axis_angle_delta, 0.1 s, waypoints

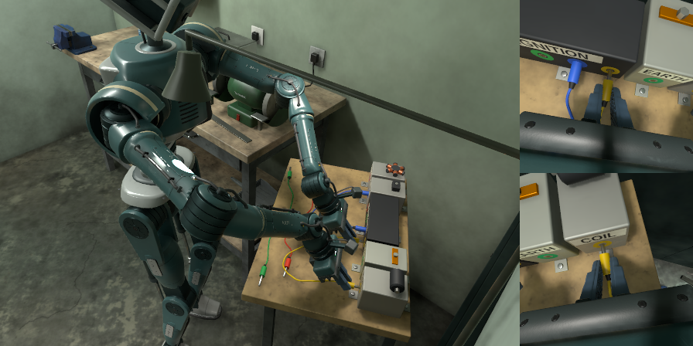R 593 -221 45, 58 -1 -81, -1 -100 0, 13. L 595 -60 45, 59 -1 -80, -2 -100 0, 13. Base. Camera 510 -882 897, -18 76 -62, 97 25 3

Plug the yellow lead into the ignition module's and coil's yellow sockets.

right position: 3.3 -0.3 0.3; rotation: 0.03 -1.00 -0.03 2.4; gripper: 0.1
left position: 3.4 0.6 0.2; rotation: 0.12 -0.97 0.23 2.2; gripper: 0.0
